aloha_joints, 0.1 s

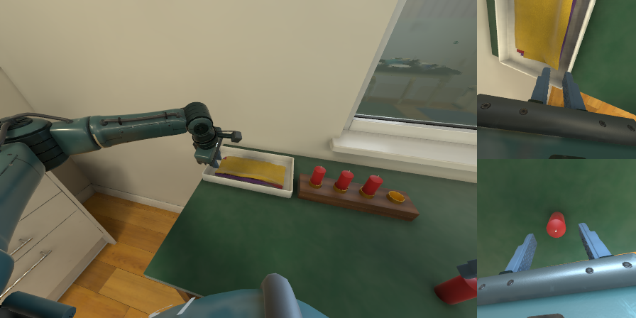R joints 122 104 -115 130 -96 93 -148, 306 -419 120, 14 -1 -99, -9 -100 0, 68. L joints 89 43 -91 101 71 -75 -34, 546 174 109, 38 -4 -93, -92 7 -38, 21. Torso joints 312. Base. Camera 114 16 481, 77 15 -62, 19 -98 0
[1.545, 0.747, -1.586, 1.757, 1.231, -1.309, -0.596, 0.19, 2.125, 1.820, -2.008, 2.267, -1.679, 1.616, -2.587, 0.62, 0.312, 0.000, 0.000, 0.000]

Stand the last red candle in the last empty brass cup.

[1.545, 0.747, -1.586, 1.757, 1.231, -1.309, -0.596, 0.19, 2.116, 1.821, -2.015, 2.267, -1.688, 1.603, -2.588, 0.59, 0.312, 0.000, 0.000, 0.000]
